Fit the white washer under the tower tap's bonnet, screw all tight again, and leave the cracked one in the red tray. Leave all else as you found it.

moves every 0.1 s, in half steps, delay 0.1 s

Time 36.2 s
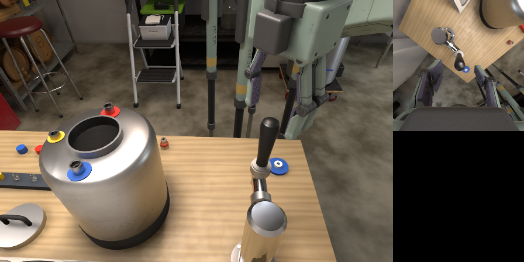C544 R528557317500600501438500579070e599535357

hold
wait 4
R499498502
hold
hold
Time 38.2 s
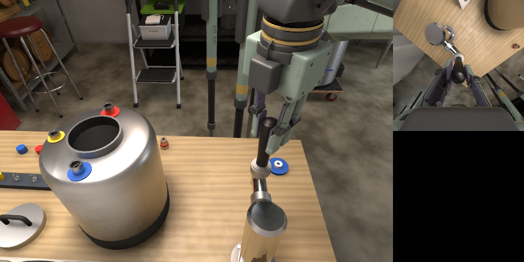C544 R528569318500600500434500575026e603541355

R499500502500484500492
R499500502500462500500
R499500502500432500500
R499500502500406500500
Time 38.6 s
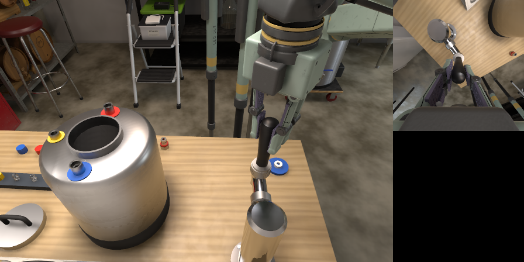C544 R528569318500600500421500562025e603540356

R499500502500392500500
R499500502500392500500
R499500502500392500500
R499500502500392500500
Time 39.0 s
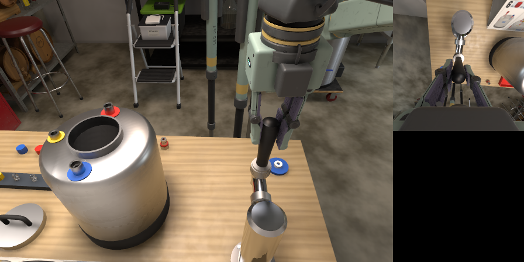C544 R528569318500600500401500488025e604536358

R499500502500390500500
R499500502500390500500e502490507
R499500502500392500500
R499500502500394500500e501502498
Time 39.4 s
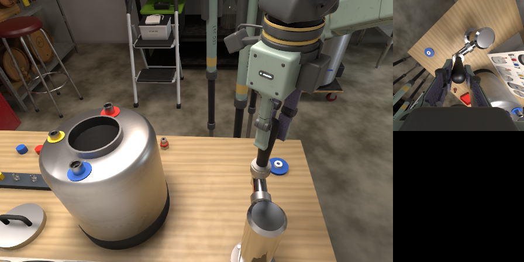C544 R528569318500600500440500420025e605532360

R499500502500394500500
R499500502500390500500e500502497
R499500502500390500500e500504497
R499500502500392500500e499498502
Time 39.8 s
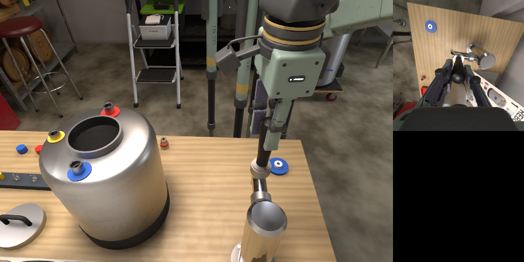C544 R528569318500600500516500401025e605531360

R499500502500392500500e500500500
R499500502500390500500e498502499
R499500502500390500500e498506496
R499500502500392500500
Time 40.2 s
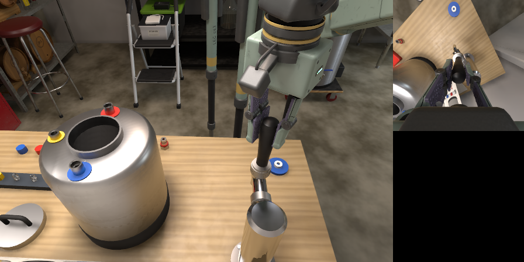C544 R528569318500600500582500443025e605532360

R499500502500392500500e500502497
R499500502500390500500
R499500502500390500500e498502499
R499500502500394500500e500506497
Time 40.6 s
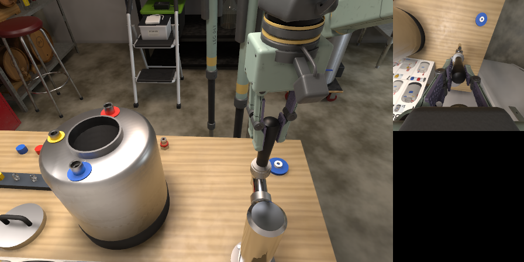C544 R528569318500600500598500519025e605531360

R499500502502392501500e500500500
R499500502500392500500e500502500
R499500502500392500500
R499500502500392500500
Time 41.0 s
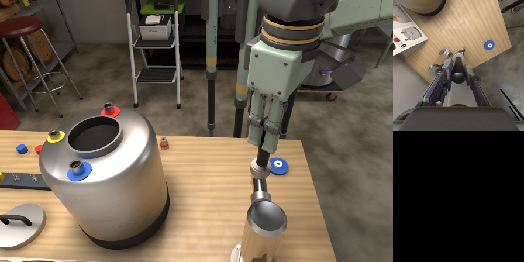C544 R528569318500600500554500584025e605532360

R499500502500392500500e499476514
R500500500500400500500e502498501
R499500502500436500500
hold
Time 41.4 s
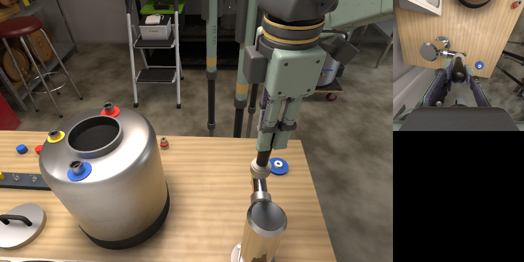C544 R528569318500600500483500599025e605529362

R499500502500496500500
hold
hold
R499500502500508500511
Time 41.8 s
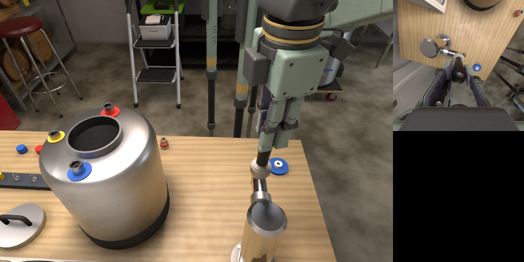C544 R528569318500600500478500598025e605529362

R499500502500520500500
R499500502500556500500e501522488
R501500498500590500500
R501500498500610500500
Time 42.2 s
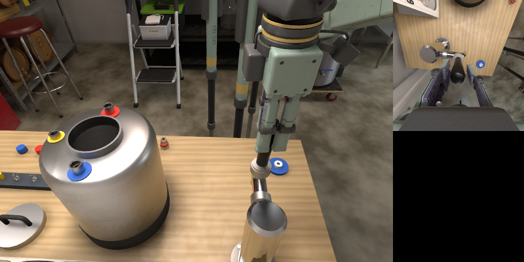C544 R528569319500600500507500600036e605531361

R500500500500610500500
R502500501500612500500
R500500500500612500500
R500500500498612499500
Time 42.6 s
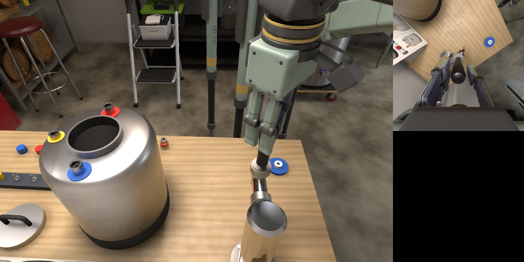C544 R528569319499600500577500563036e605536358

R500502500498614499500e493528485
R500500500500612500500
R500502500500612500500e498500499
R500500500500614500500
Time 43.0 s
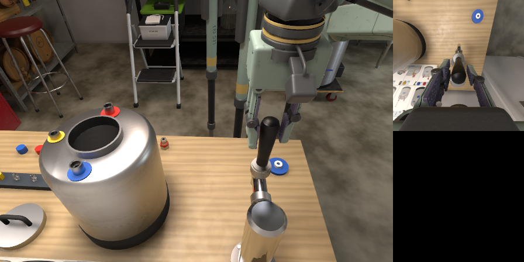C544 R528569319499600500599501485036e604542355

R500498500498614499500e500494503
R500500500500610500500e500494503
R501500498500612500500
R500500500500612500500e500502500
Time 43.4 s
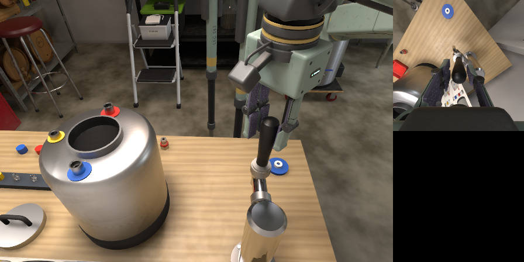C544 R528569319500600500555500416036e604541356

R500500500500610500500e500494503
R500500500500610500500
R500500500500612500500e502496501
R500502500500612500500
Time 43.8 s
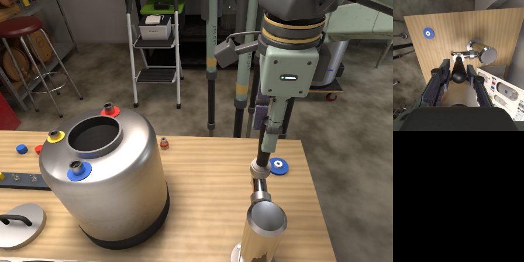C544 R528569319500600500475500403036e604541355

R500500500500612500500
R500500500500610500500e500496503
R500500500500612500500
R500498500500610500500
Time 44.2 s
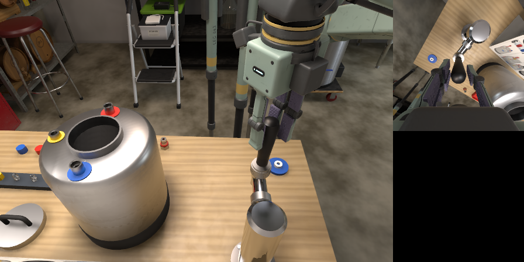C544 R528569318500600500412500453036e604541355

R498500499500612500500e503498502
R501502498500614500500
R502500501498612499500e500504497
R500500500500612500500
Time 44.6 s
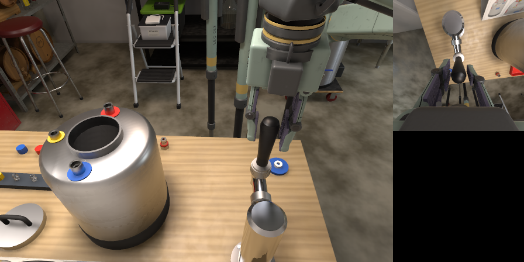C544 R528569319500600500406500534036e603541355

R500500500500604500482
R500500500500572500500
R499500502500532500500
R499500502500496500500
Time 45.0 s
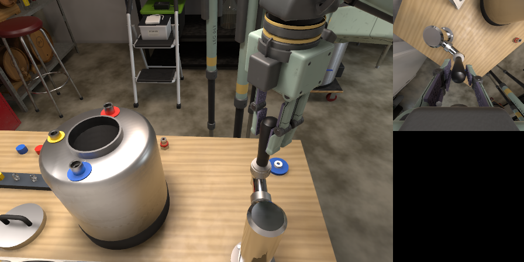C544 R528569318500600500444500583028e603544354

R500500500500466500500
R500500500500432500500
R500500500500406500491
R500500500500394500500
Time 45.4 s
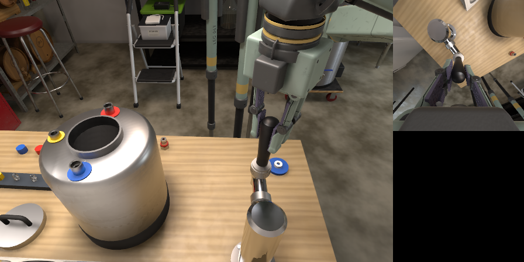C544 R528569319500600500419500559025e603543354

R500500500500390500500
R500500500500388500500
R500500500500388500500
R500500500500392500500
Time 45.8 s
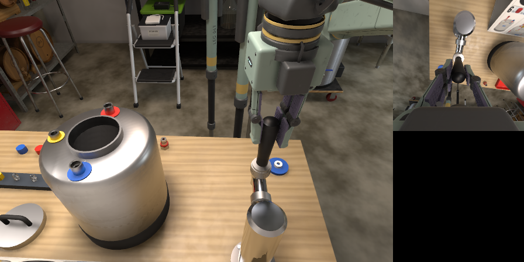C544 R528569319500600500402500482025e604539356

R500500500500388500500
R500500500500388500500
R500500500500392500500
R502500501500392500500e501492506
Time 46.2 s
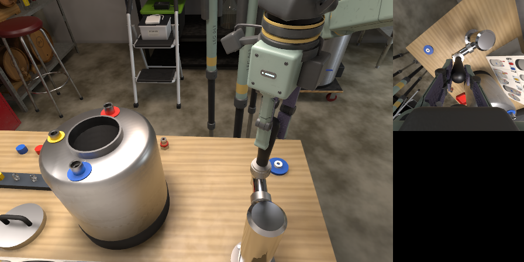C544 R528568318500600500446500416025e605533359

R502500501500388500500
R502500501500388500500e500500500
R502500501500390500500e501502498
R502500501500390500500e501506496
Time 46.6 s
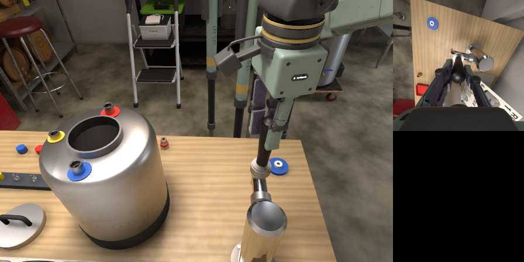C544 R528568318500600500525500403025e604531360

R500500503500388500500e501502498
R500500503500390500500e500496503
R500500503500390500500e500502500
R500500503500390500500
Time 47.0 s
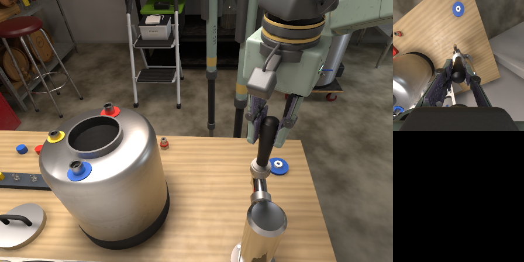C544 R528568318500600500588500453025e604531360

R500500503500388500500e501502498
R500500503500390500500
R499500502500392500500e501504498
R499500502500390500500e501504498
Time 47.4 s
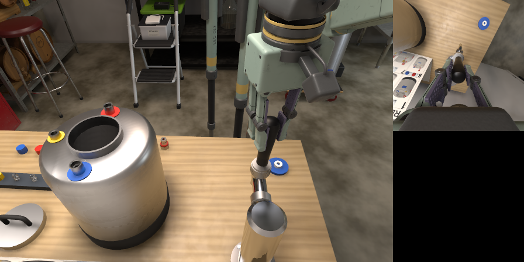C544 R528568318500600500595500533025e605531360

R499500502500390500500e501506498
R499500502500390500500e500502500
R499500502500388500500
R499500502500388500500
